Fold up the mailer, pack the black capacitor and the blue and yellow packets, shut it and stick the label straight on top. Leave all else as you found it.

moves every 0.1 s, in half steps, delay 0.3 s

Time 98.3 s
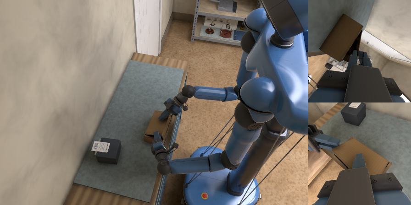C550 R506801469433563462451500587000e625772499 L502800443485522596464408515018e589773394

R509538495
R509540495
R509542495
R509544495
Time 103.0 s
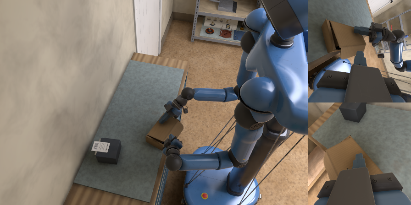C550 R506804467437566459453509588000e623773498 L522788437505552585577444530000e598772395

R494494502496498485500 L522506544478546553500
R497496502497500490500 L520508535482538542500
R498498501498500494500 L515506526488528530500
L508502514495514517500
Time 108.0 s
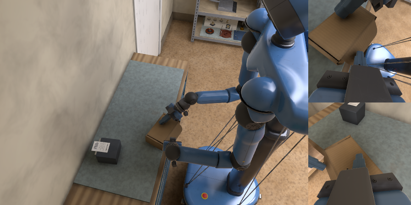C550 R507806467426559467454491588000e628772500 L524814440506574567600500491000e599772392

R502510499500500497500 L513484510
R501504502 L514490514
R500500503499500488500 L516490518
R500498503494500479500 L516484520
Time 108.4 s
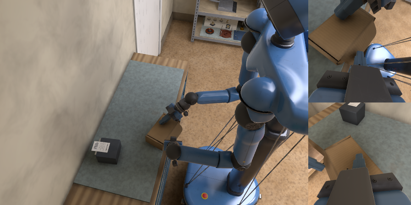C550 R507806466426558467454490588000e629772500 L525811440506575566600500491000e601772391

R497494502491498479500 L515472522
R497494502492498483500 L513462520
R495492504490500485500 L512454521
R495490504488500481500 L507452522
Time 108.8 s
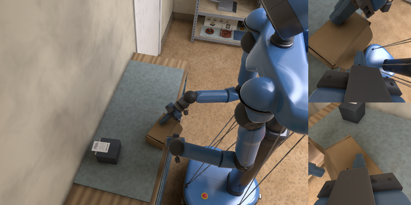C550 R507806467432564465453498588000e625772499 L528808445506575566600500491000e603771390

R494490502488500481500 L499454521
R492492503489500483500 L495458519
R492494503493500488500 L492466516
R495496504495500491500 L493478511
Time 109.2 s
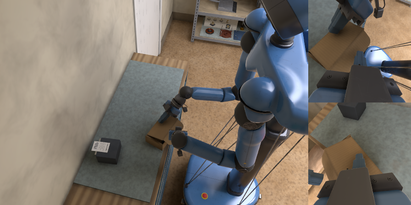C550 R506804468441570459453511588000e619773498 L530798449506575566600500491000e601772389

R498498501 L495492507
R500498500499500498500 L498506504
L498516501
L497522502
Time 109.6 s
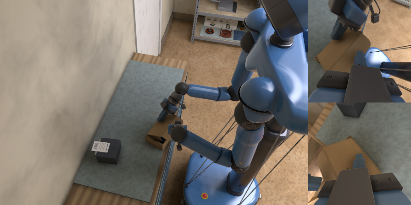C550 R505802468447572456454520587000e614773498 L529792452506575566600500491000e598772389

L494524502504498505500
L491522505507500509500
L489518506511500517500
L488516507517500525500
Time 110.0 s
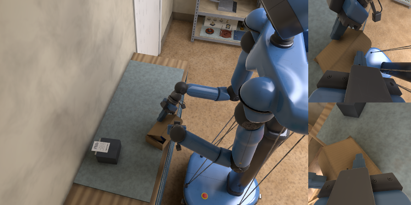C550 R505802468447572455455520587000e614773498 L528795453506574567600501491000e599772389

L487514510519500528500
L486512511519500531500
L485510510517498528500
L486510508516498523500
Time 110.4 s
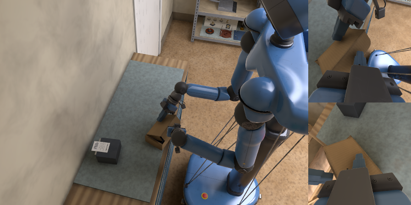C550 R505802468447572455454520587000e614773498 L526800454495567574598516492000e605771387

L488506507512500519500
L491504505508500514500
L494502505
hold
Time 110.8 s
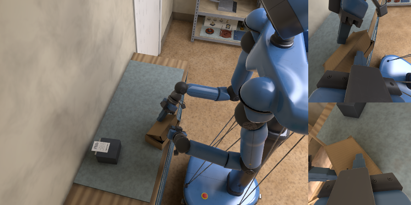C550 R505802468447572455455520587000e614773498 L523802456483556581593536495000e610769386

hold
R502504499501500502500 L498502501
R502504499502500503500 L498504501
R502506499504500505500 L501506502
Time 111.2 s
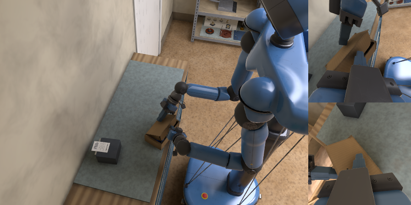C550 R505802468447572456455520587000e614773498 L522802456480553583592540496000e611769386

R503506498505500506500 L501510502
R505508496506500508500 L500512500
R505508496506500508500 L500510500
R504508499506500508500 L502506499
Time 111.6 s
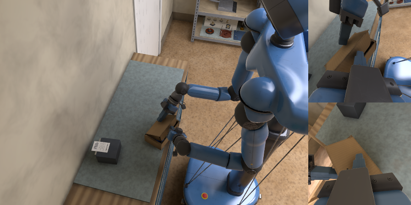C550 R505802468445571457454517587000e616773498 L523804456480553583592540496000e611769386

R505510496506500508500 L502502499
R505512496508498507500 L500500500
R506512498507498505500 L500498500
hold
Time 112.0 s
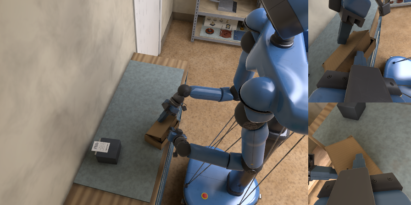C550 R505803468439569460453510588000e620773498 L523806456480553583592540496000e611769386

R504512499
hold
hold
R504512499502500499500 L500496500
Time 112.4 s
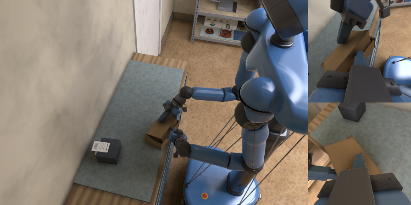C550 R505803468436567462453505588000e622773498 L523806456481553583592540496000e612769386

L503496498
R506512498504500499500 L505496493500500497500
R505512496507500502500 L507496489498500494500
R502508496506500508500 L505502478493500491500
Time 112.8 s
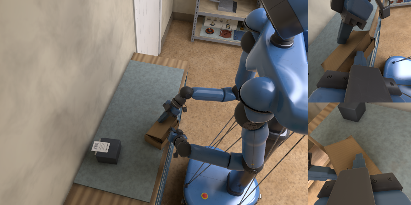C550 R505804468436567462453504588000e622773499 L524806456481553583592540496000e612769386

R502508499507500509500 L501508466489500486500
R504510499507500509500 L489516460489500483500
R503514500507500509500 L478526459488500481500
R500518500506500508500 L474530464486502483500
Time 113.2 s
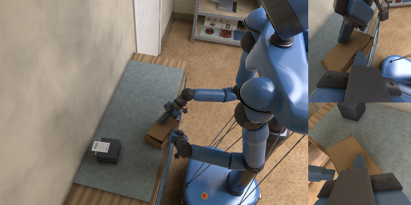C550 R506805467433566465453499588000e625772499 L525806452483557581594535495000e612769388

R500520500504500505500 L473532473488500484500
R503522500 L479528483491500489500
R503526500 L485518491494500492500
R503528500 L490508497496500495500
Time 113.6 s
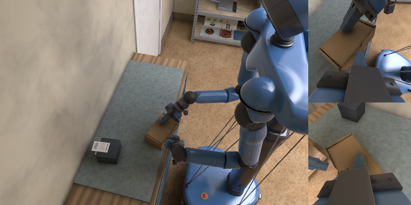C550 R506807467428562468453491588000e627772500 L520812443492565575597521492000e604771392

L493504501
L496502501
hold
R502526503
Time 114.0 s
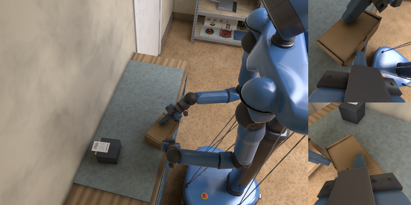C550 R507807466427560468454491588000e628772500 L518815441495568573598516492000e600772392

R501520502502500496500
R500510500
R502496499500500497500
R508482497499502498500
R528478491499504496500
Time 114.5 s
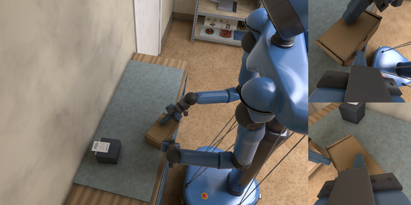C550 R507807466427560468454491588000e628772500 L518815441495568573598516492000e600772392

R552486485499504493500
R563494483498504491500
R563496483498506491500
R562498482498506491500
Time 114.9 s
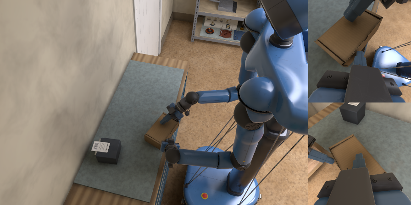C550 R511804465428562469455492589000e633771502 L517815442495568573598516492000e600772392

R559500481497504490500
R559504484497504490500
R554514488497504492500
R533534497499502496500
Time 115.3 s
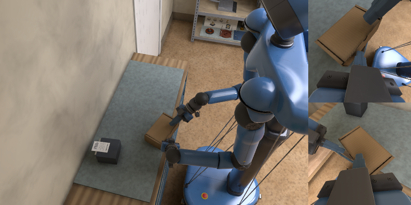C550 R525803461431566471458497591000e640768509 L518815442495568573598516492000e600772392

R511550507
R499550508
R496540508
R493522508
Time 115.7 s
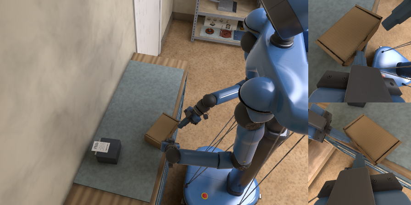C550 R535809460434569472460500592000e644766514 L518815442495568573598516492000e600772392

R493506508 L500500500
R491500507 L495500504
R486500508 L491500507
R480500513 L483500511
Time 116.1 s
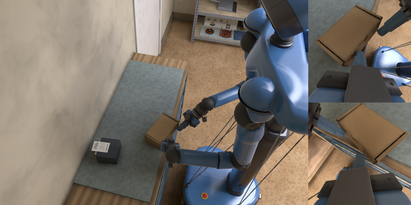C550 R533816462434569472460500592000e644766512 L518815441495568573598516492000e600772392

R476500519499502498500 L475500517
R469500522 L469500522
R463500524 L463500527
R459500529 L459500529
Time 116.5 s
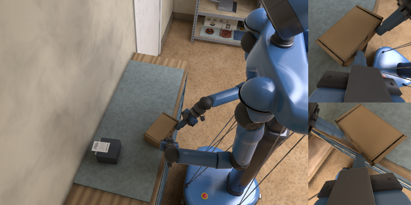C550 R530816464434569472460500592000e643767508 L515815443495568573598516492000e596772392

R456500532 L455500530
R456500532 L455500530
R455500530 L455500530
R458498528 L458500528
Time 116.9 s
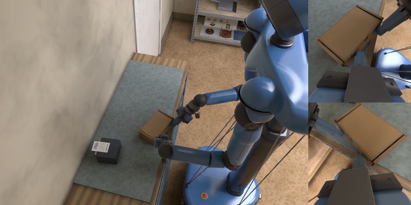C550 R522816470434570472461500592000e638770502 L507815449495568573598516491000e587773393

R464500526 L464500526
R472500522 L472500519
R480500516 L478500515
R486500508 L487500510
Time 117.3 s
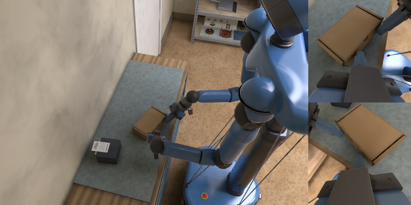C550 R512816476434570471461500592000e630772499 L497815456495568573598516491000e577773395

R491500505 L492500506
hold
hold
hold
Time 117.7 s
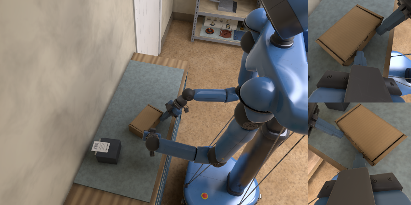C550 R508816479434570472461500592000e626772498 L493815458495568573598516491000e573772397

hold
hold
L502498499
L503498498
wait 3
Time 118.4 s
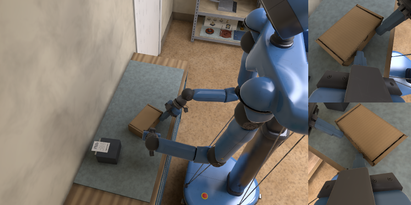C550 R508816479434570472461500592000e626772498 L493815458495568573598516492000e573772396

R506492498500500500510 L506486495500500500510
R509482495500500500507 L513472487502498499515
R511472489500498500500 L509460473508492491500
R510466484500496500504 L501454456515486483520
R498464481501494502500 L492454445520482480500
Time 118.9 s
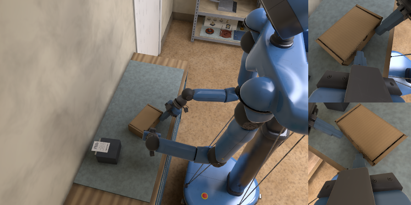C550 R508815479434570472461500592000e627772498 L494813458495568573598516492000e575773396

R485462478503490500506 L484456441524478476511
R480462478502486499500 L479454435526474472500
R479460476500484497500 L477452429528472471500
R477456475500484500500 L477448426529472469500
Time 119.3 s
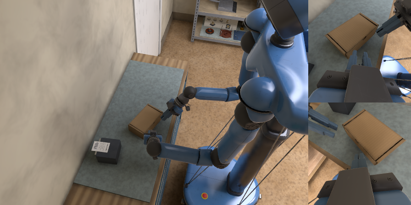C550 R509807475435569470458499591004e626772498 L494803447494560580600504505024e577773394

R476452473500484500500 L476446425531472468500
R475450471502484499500 L475444420532470467500
R472448468502484499500 L473442414532470467500
R472446468502482499500 L471440411532470467500
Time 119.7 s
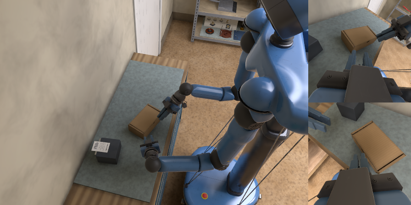C550 R504798470439570463447499585010e617773498 L489792431487543590594478524024e574772391

R470442468502482499500 L471438408532470467500
R470440468501482502500 L470438407532470467500
R471442467501482502500 L471440405532470467500
R473440465502482499500 L471438405532468467500
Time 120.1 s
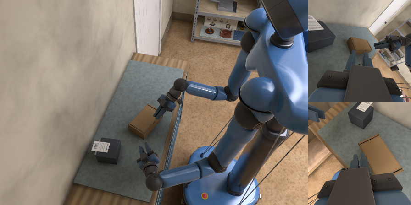C550 R497784462446571456435499576010e603773496 L482777409472522593575444535024e571772387

R471440467502484499500 L471438405532468467500
R471440467500484500500 L470440404532470470500
R472442468500482500500 L470442404534470468500
R472442468503482500500 L470442404534468468500
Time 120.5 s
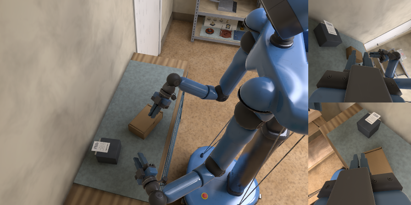C550 R492773455451572450427498568010e588769494 L477765390456510589552422534024e568771381

R472442468503484500500 L471444405532468470500
R474442470502484499500 L471446405532470470500
R475446471502484499500 L474448409532472470500
R479456476500486500500 L478458423526476475500
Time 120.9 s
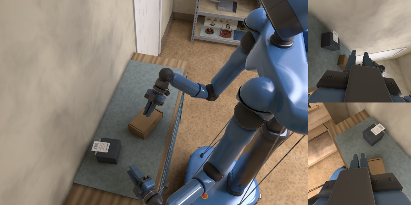C550 R486760448458572445418497558010e572763491 L470753369437501578525405521024e565769374

R485468481500490500500 L484468444519482482500
R493482491500494500500 L491482472510490490500
L499494493503496498500
L501498502
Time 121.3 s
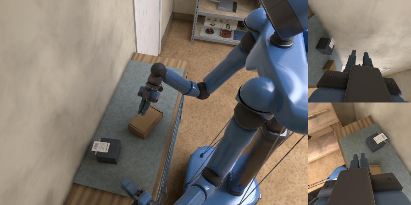C550 R481749442465573441412497548010e561756488 L465742350424500565502400503024e562766368

hold
hold
hold
R500502500 L500502500
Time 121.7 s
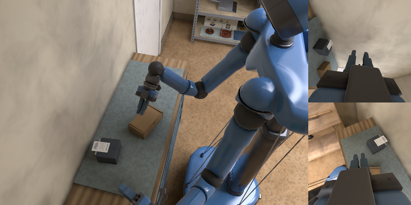C550 R480748441466573441412497547010e561756488 L465741348422500562500400500024e562766368

R500510500e500512500 L500512500e500512500
R501522502e499526498 L500524500e500526500
R500534500e499536498 L500534500e500538500
R500544500e503542500 L500544500e501542502
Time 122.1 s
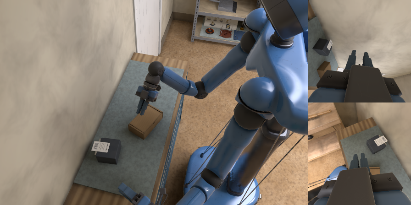C550 R480749441466573441412497547010e561757488 L464742348422500562500400500024e562767368

R500552500e506546501 L500550500e502542503
R500548500e506544501 L500548500e501542502
R500542500e500542500 L503542500e500540500
R501540502e500540500 L503538500e500540500
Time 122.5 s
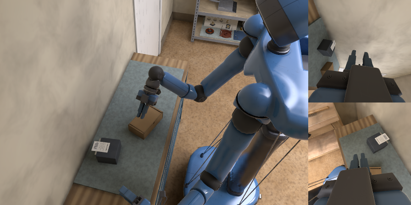C550 R480759441466573441412497547010e561766488 L464752348422500562500400500024e562776368

R500536500e499538498 L500536500e500540500
R500536500e499538498 L500538500e500540500
R500538500e500540500 L500538500e500540500
R500538500e500540500 L500538500e500540500
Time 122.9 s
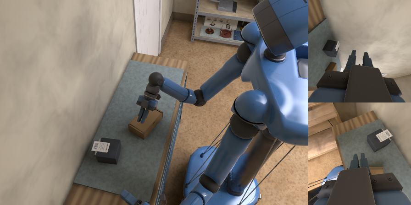C550 R480768442466573441412497547010e562775488 L465761348422500562500400500024e562785368

R500540500e500540500 L500540500e500540500
R503540500e502540499 L500540500e500540500
R503538500e500540500 L500538500e500540500
R500538500e499540498 L500538500e500540500
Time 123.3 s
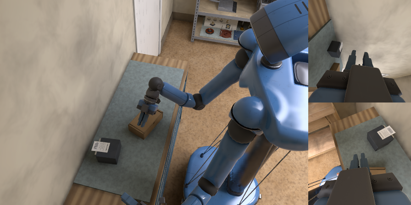C550 R480777441466573441412497547010e561784488 L465770348422500562500400500024e562794368

R500536500e497538500 L501536502e500540500
R500528500e494536499 L501528502e499538498
R500516500e493524498 L500516500e498526497
hold
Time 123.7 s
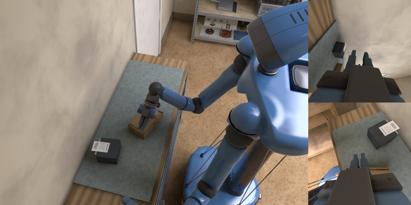C550 R480787441466573441412497547010e561793488 L465780348422500562500400500024e562803368

hold
hold
hold
hold
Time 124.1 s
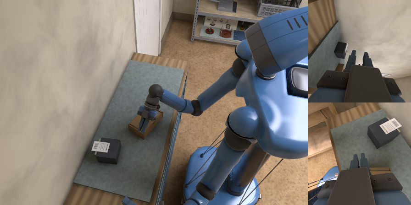C550 R480788441466573441412497547010e560796488 L464781348422500562500400500024e562806367

B500501498
B499504490
B497509476
B496514462
B495518451
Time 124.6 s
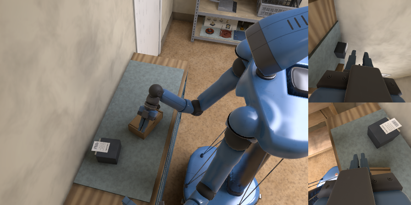C550 R480788443465573441412497548010e561796488 L463781349422500563500400500024e561806368

B494522442
B494525434
B494526430
B493526428
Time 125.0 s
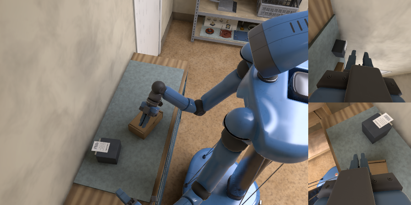C550 R481788453459573446419497558010e568796487 L454781362431500572500400500024e551806369

B493526429
B494525432
B495523439
B495519449
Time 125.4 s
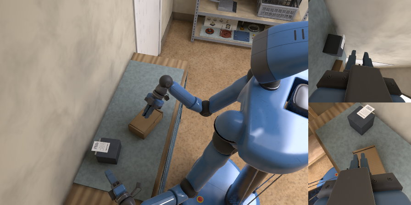C550 R486788470448573456433497574010e579796485 L440781387448500585500400500024e536806373

B496514460
B497510472
B498505486
hold
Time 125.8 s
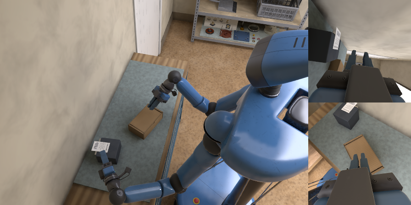C550 R494788484441573467448497585010e587796482 L432781412465500594500400500024e526806379

hold
hold
hold
hold
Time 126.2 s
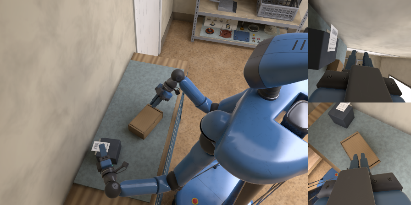C550 R495788485440573468450497587010e588796482 L432781415467500594500400500024e524806379

L484520500500504500500
L467540500500510500500
L452552500501516502500
L443556496501520502500
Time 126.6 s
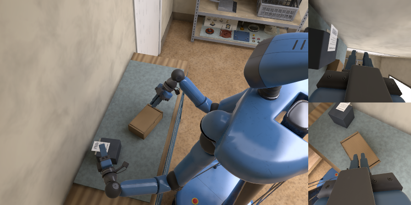C550 R495788486440573468450497587010e588796482 L432781415467500595500400500024e523805379

L447550494502522503500
L454540493502520503500
L465538497501516502500
L472540504500512500500
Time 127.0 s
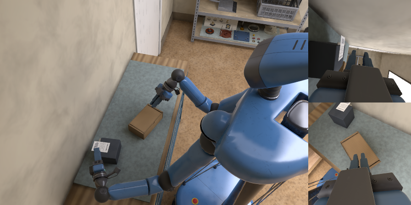C550 R495788486440573468450497587010e588796481 L421793414480498598501400498024e507796376

L480542520498508497500
L488542540493502495500
L497534551492498496500
L502516554496498498476
